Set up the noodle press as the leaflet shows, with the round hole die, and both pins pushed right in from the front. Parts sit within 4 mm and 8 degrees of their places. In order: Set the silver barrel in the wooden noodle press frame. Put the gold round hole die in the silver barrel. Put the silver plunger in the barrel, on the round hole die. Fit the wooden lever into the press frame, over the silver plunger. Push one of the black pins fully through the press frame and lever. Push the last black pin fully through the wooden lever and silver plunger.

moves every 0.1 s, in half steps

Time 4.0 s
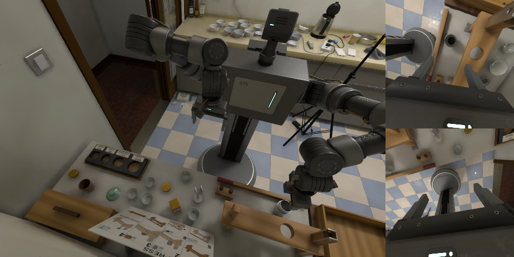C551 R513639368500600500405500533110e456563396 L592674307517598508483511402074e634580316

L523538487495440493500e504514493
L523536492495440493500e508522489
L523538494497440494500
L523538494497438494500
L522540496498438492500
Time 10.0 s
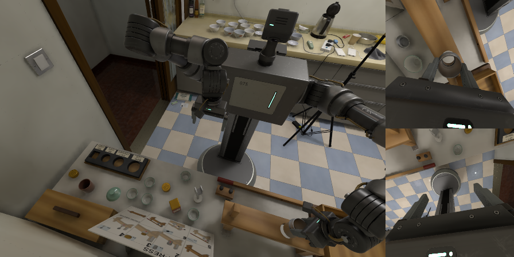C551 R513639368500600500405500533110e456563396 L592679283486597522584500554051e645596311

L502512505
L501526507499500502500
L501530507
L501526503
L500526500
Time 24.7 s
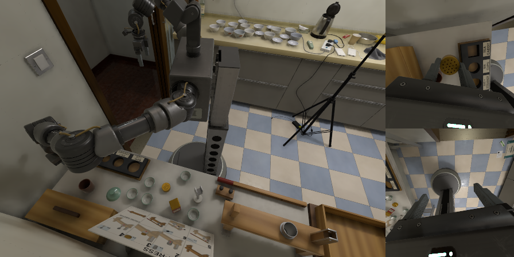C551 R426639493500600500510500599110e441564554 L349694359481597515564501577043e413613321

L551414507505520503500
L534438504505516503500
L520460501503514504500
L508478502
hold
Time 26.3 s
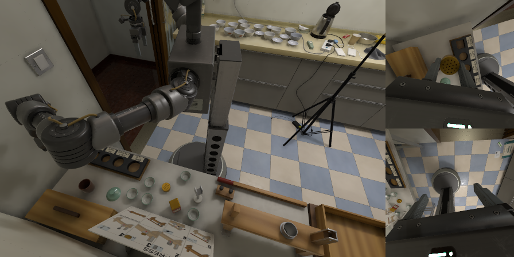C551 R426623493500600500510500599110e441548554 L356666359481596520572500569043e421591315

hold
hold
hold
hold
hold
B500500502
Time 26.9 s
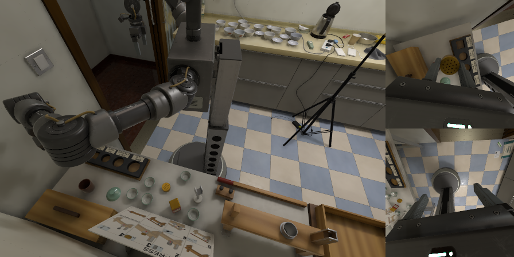C551 R426623493500600500510500599110e440546554 L356666359481596520572500569043e421590314

B499500508
B497500517
B496500526
L505498496 B495500533
B494500540
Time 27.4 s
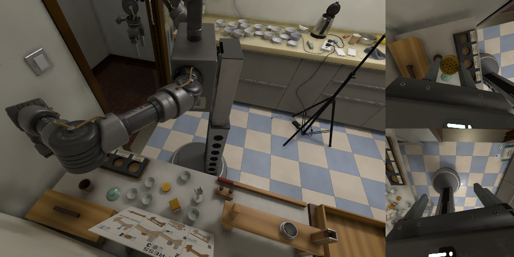C551 R424623487500600500504500600110e434546549 L363666349480596518567500574043e431590309

R501498498 B493500546
B492500553
B491500559
R503500499 L503496499 B490499566
L504496497 B490499570
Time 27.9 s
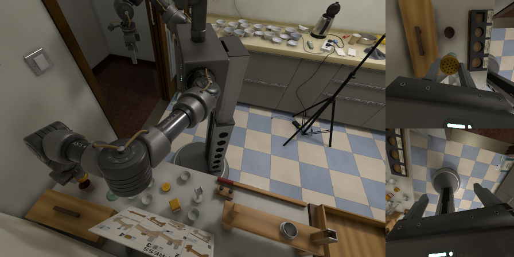C551 R421622469500600500484500599110e419546532 L390666322477596514551500586043e465590296

B489499574
B488499578
L502498501 B487499581
B487499584
R502498501 B487499585
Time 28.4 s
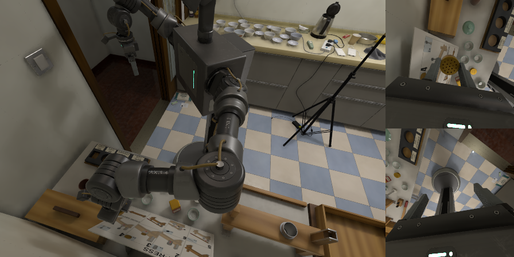C551 R425622443500600500456500590110e405546503 L436666293474596507525500597043e515590289

B487499587
B487499586
B487499585
L501496503 B487499584
B488499582
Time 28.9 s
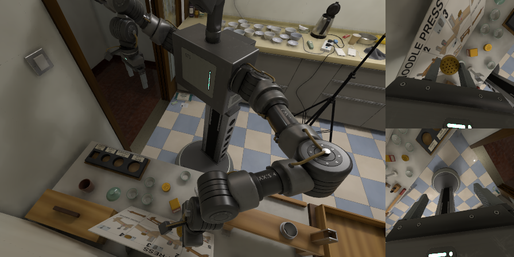C551 R436622417500600500430500572110e399546468 L494666278473596498493500600043e570590299

B488499579
B488499574
B489499571
L498496504 B490499566
B491499561
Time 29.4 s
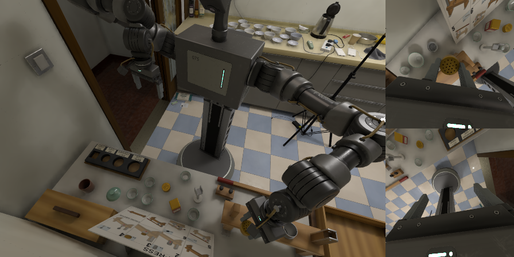C551 R452622398500600500414500550110e402546437 L546666280474596491467500594043e613590321

B492499554
L497498501 B493499548
B494499541
R496500503 B495499534
L497496501 B496500526
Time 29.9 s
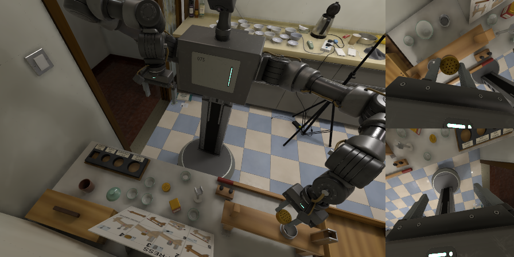C551 R465622389500600500406500535110e409546419 L577666288476596487451500587043e636590340

L496496500 B497500518
B498500511
R496500503 L496498500
hold
hold
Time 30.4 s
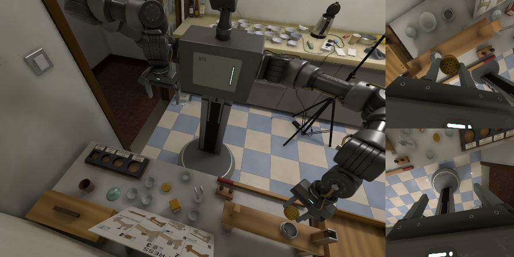C551 R467622388500600500405500532110e410546416 L583666291477596486448500585043e640590345

R500500500
hold
hold
hold
hold
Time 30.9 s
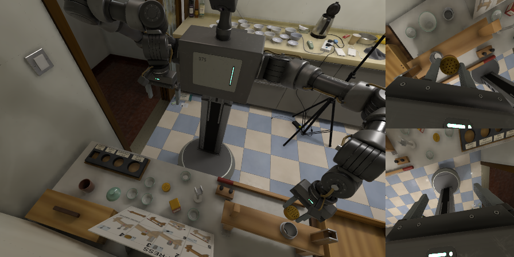C551 R467622388500600500405500532110e410546415 L583666291477596486448500585043e640590344

L513508498502506496500
L525522491502512492500
L535550480503514490500
L537572470503514490500
L529580468505512491500
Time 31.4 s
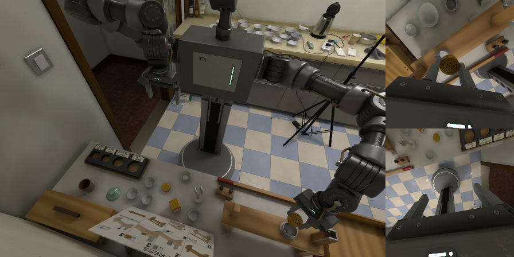C551 R467622388500600500405500532110e410546416 L589677286482598491457501590043e638593342

L520574472504510493500
L509558482502506496500
L506540494501504498500
L502516501
L502504501
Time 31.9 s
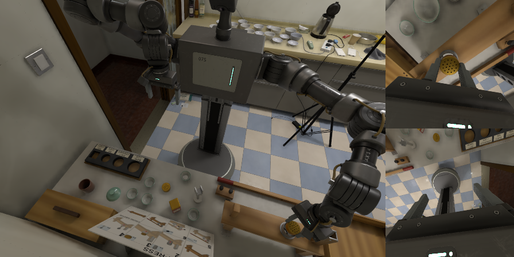C551 R467622388500600500405500532110e410546416 L592688283484598493461500592043e632600338

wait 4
L499496502
hold
L499496502
hold
hold
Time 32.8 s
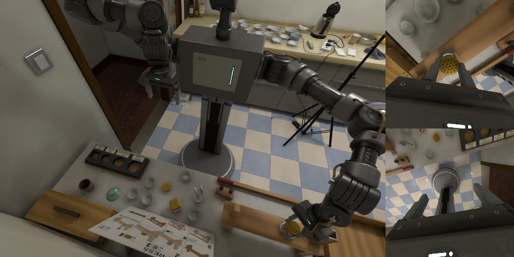C551 R467622388500600500405500532110e410546415 L591688283484598493461500592043e632600338

hold
L502506501
L502514501499500497500
L502516501
L500514500
L500512500
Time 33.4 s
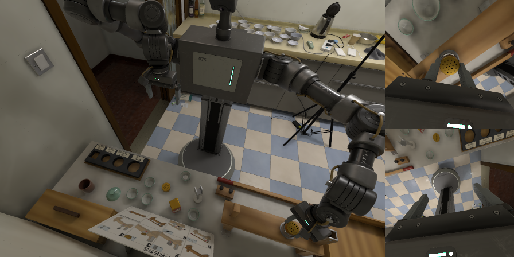C551 R467622388500600500405500532110e410546416 L592692283485599493461501592043e632602338

L500512500e496500498
hold
hold
hold
hold
L499500502500500500518
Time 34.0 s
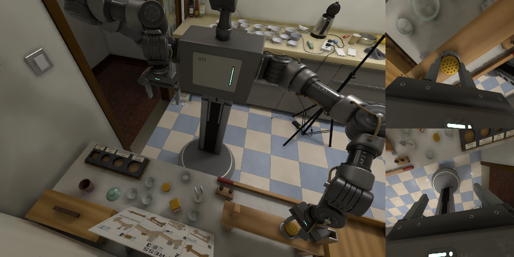C551 R467622388500600500405500532110e410546416 L592693283485599493461501592043e631602337

hold
hold
hold
hold
hold
L502488501
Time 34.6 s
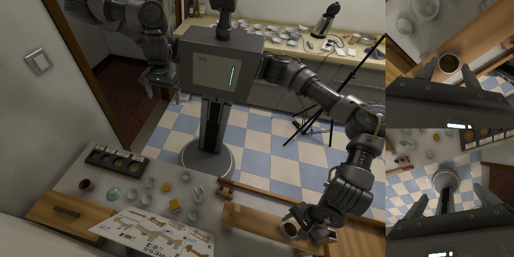C551 R467622388500600500405500532110e410546416 L592693283485599493461500592061e631602337

L504466502
L494452503499510502500
L477450508500526504500
L450456514502542505492
L421460521503554506500
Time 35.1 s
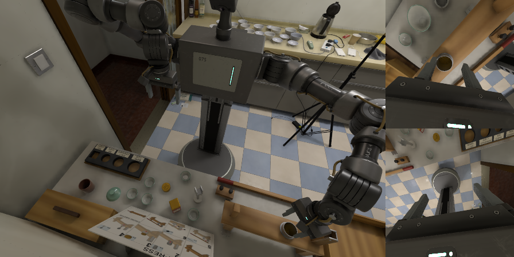C551 R468622388500600500405500532110e410546416 L585682285481598497481499598061e631596338

L400464526503560506500
L390470532503562506500e433472478
L385474536503562506500e425472478
L381478541503562506500e414474479
L374482544502562508500
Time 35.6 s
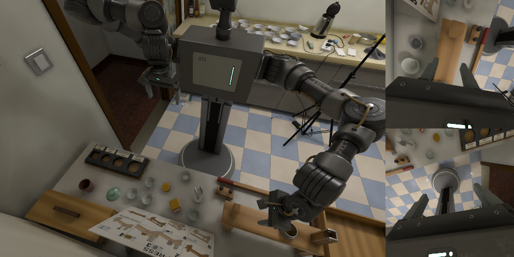C551 R467622388500600500405500532110e410546415 L556676294478597511535497594053e613590332

L374486546503562506500
L371490551503562506500
L373498555503560506500
L373506559503560506500
L377514561503558506500
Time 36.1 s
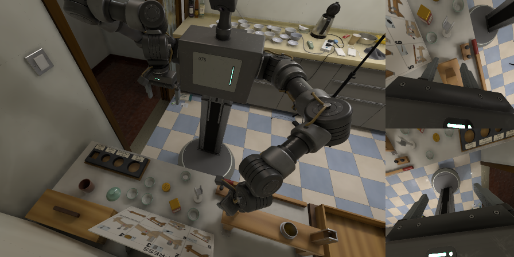C551 R467622388500600500405500532110e410546415 L524675307482595525578498562053e585588329

L388526561504554505500
L405540556503548504500
L432546543503538504500
L463542528501524503500
L486530513501512503500
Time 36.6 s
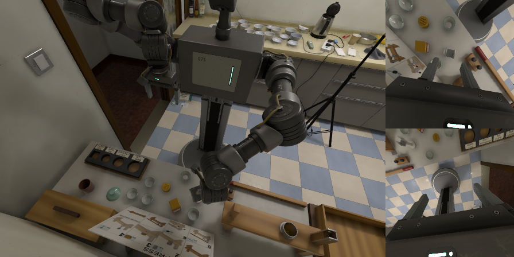C551 R467622388500600500405500532110e410546415 L506685317490594532594499533053e561594332

L497516505
hold
hold
hold
L498516508
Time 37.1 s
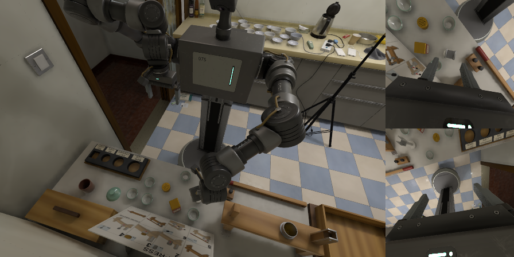C551 R467622388500600500405500532110e410546415 L505686318489594532595500532053e560595332

L497536514e502514496
L495552522e500528496
L493556521
L492548519
L495538513
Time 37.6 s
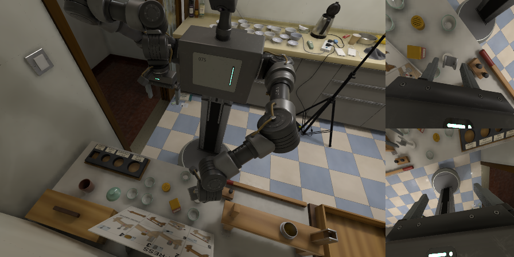C551 R467622388500600500405500532110e410546416 L504698322489594533595500532053e559602332

L496528512
L500524509
L500514504
hold
hold
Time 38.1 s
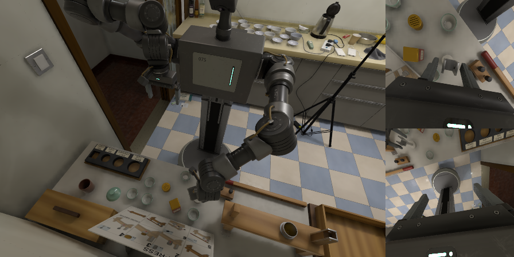C551 R467622388500600500405500532110e410546416 L503702324489594533595500532053e559606332

L499498502498500499460
L499500502498500499460
L500500500500500500460
hold
L500500500500500500462
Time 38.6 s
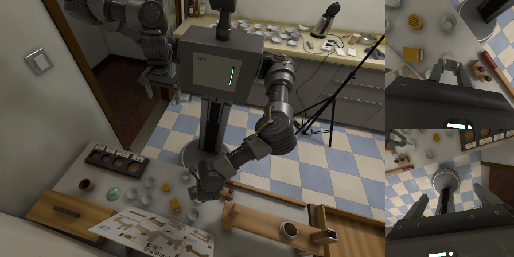C551 R467622388500600500405500532110e410546416 L503702324489594532595500532032e559606332

hold
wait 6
L503502499
hold
hold
hold
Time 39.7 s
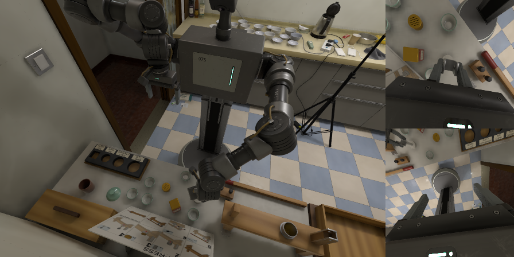C551 R467622388500600500405500532110e410546416 L503702324489594532595500532032e559606332

L501480498
L502456496497498501500
L504424484496494503500
L511406472494490503500
L521398448491486504500
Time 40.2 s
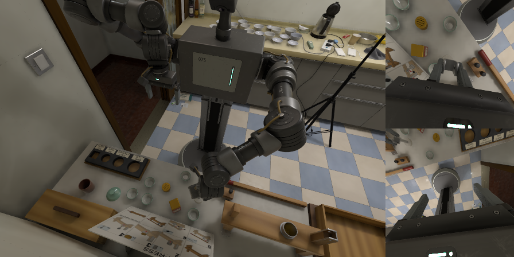C551 R467622388500600500405500532110e410546416 L505690321487595529593501536032e564597331

L531402426490482506500
L540412408490478506500
L548420401490476506500
L558430400490474506500
L566438402492474507500e543470500
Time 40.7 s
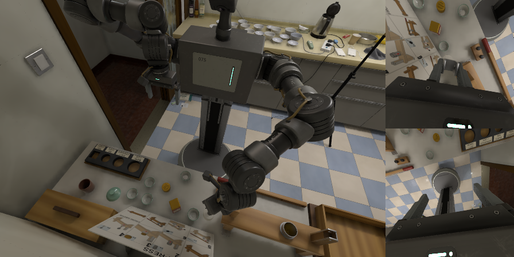C551 R467622388500600500405500532110e410546416 L515668299478596518585510552032e575585331

L578444405492472507500e547474500
L585450414494472506500e552480500
L598456423496470507500
L607462435499470506500
L617470451503468504500
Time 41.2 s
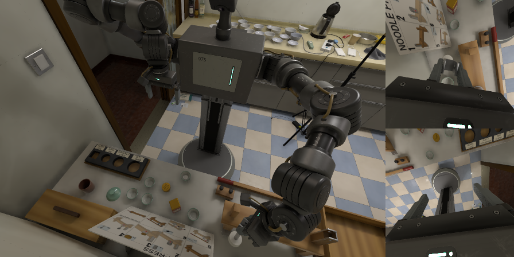C551 R467622388500600500405500532110e410546415 L538656278469595507568517571032e589580331

L623476468505468503500
L627482486508468502500
L630488503509470500500
L632500521512470499500
L628510532514472499500
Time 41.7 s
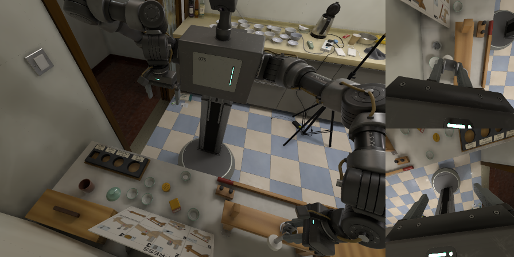C551 R467622388500600500405500532110e410546416 L571653276467594505545511588032e611580334

L610518536514474499500
L590526535514478496500
L558530527511486497500e541510513
L530528516508492498500
L510516507
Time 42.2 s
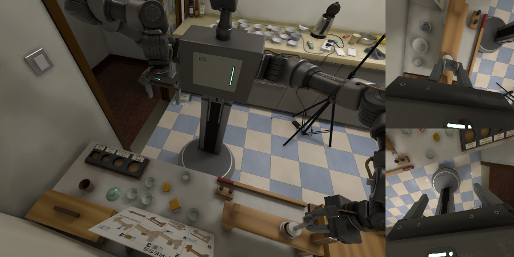C551 R468622388500600500405500532110e410546415 L591660283467594509530501595032e626583338

L503506504501498498500
hold
hold
hold
hold
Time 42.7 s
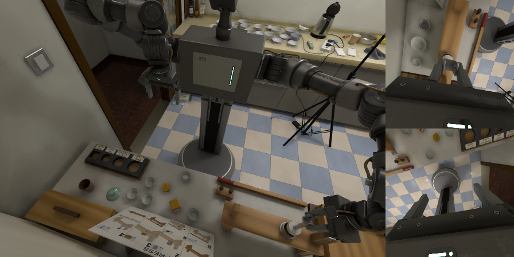C551 R467622388500600500405500532110e410546415 L591661283468594510529500596032e626583338

hold
L497496501
hold
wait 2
L500508500
L500520500502498501500
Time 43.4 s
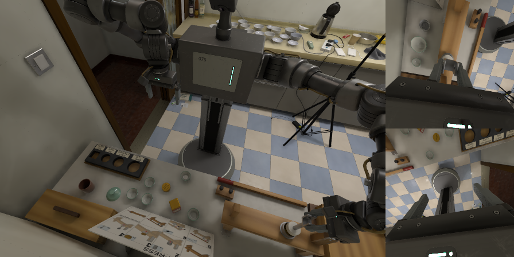C551 R467622388500600500405500532110e410546415 L591662283468594510529500596032e626583338

L499524502
L500522500
L500528500
L500536500
L499542502
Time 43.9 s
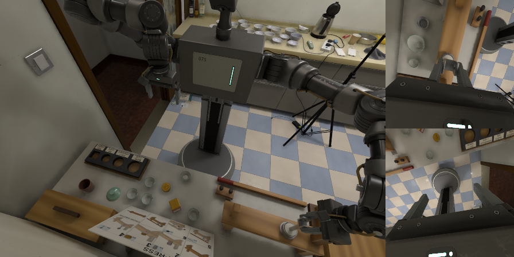C551 R467622388500600500405500532110e410546415 L591670283467594510529500596032e626588337

L499544502
L500540500
L500530500
L499520502
L499512502
